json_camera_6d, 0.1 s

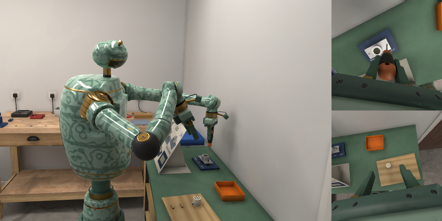R 115 100 1120, 43 85 31, 25 22 -94, 62. L 267 157 1589, -3 97 22, -47 19 -86, 33. Base. Camera 686, 4 -98 -21
{"right": {"position": [0.115, 0.100, 1.120], "rotation": [0.866, -0.486, 0.120, 0.251, 0.215, -0.944], "gripper": 0.062}, "left": {"position": [0.267, 0.157, 1.589], "rotation": [0.882, 0.129, -0.453, -0.470, 0.185, -0.863], "gripper": 0.033}, "base": [0.000, 0.000, 0.000]}

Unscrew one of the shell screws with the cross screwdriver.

{"right": {"position": [0.115, 0.100, 1.120], "rotation": [0.866, -0.486, 0.120, 0.251, 0.215, -0.944], "gripper": 0.062}, "left": {"position": [0.266, 0.159, 1.590], "rotation": [1.000, 0.021, 0.004, -0.001, 0.230, -0.973], "gripper": 0.000}, "base": [0.000, 0.000, 0.000]}
